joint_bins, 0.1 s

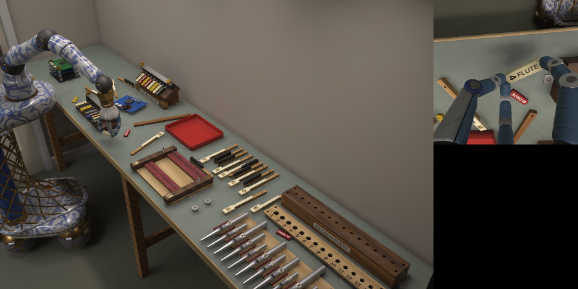R joints 63 54 -2 70 2 57 -123, 311 -527 53, 0 0 -100, 54 84 0, 39, tips 0 -8 148, 56 33 148, -8 4 148. Torso joints 580. Base. Camera -274 -2200 1153, 47 67 -57, 81 -58 -2

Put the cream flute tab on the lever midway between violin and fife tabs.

123 118 123 143 132 123 148 43 128 128 128 128 128 128 128 128 128 128 128 128 128
